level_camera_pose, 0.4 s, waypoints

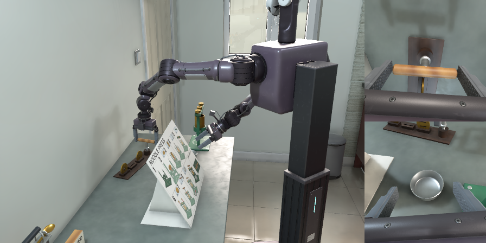R 64 721 1588, -82 57 -8, -9 0 100, 93. L -212 725 1637, 0 100 0, 92 0 -40, 110. Base. Camera 809, -1 36 93, 100 3 0
R516680647418557492491500600093 L447681659500600500592500460110 B500500500

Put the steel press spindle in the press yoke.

L447681659500600500592500460089
